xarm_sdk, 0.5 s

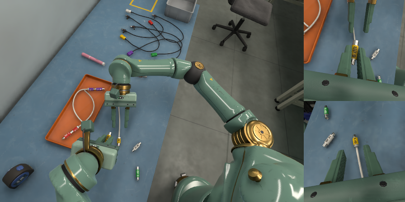R 617 -171 59, -25 69 -68, 94 33 -1, 33. L 625 -79 136, -1 -66 -76, -100 -7 7, 12. Camera 528 77 706, 1 -52 -86, -95 -28 16
right.set_servo_cartesian([616.7, -171.3, 59.2, -179.2, -47.5, 108.5])
right.set_gripper_position(258)
left.set_servo_cartesian([624.7, -79.1, 136.2, 174.4, -40.6, -82.5])
left.set_gripper_position(90)

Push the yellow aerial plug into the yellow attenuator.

right.set_servo_cartesian([604.3, -130.5, 23.4, -179.9, -47.5, 109.0])
right.set_gripper_position(211)
left.set_servo_cartesian([647.2, -70.2, 124.7, 173.9, -40.3, -79.1])
left.set_gripper_position(1)
